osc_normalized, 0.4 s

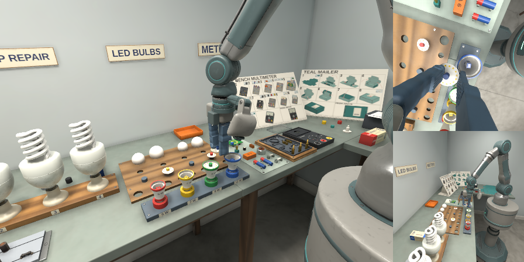R 402 178 97, 2 0 -100, -100 0 -2, 30. Base. Camera -42 502 385, 82 -43 -37, -48 -87 -6

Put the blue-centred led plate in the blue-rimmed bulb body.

[-0.226, -0.140, 0.014, 0.000, 0.000, 0.000, 0.40, 0.000, 0.000, 0.000]
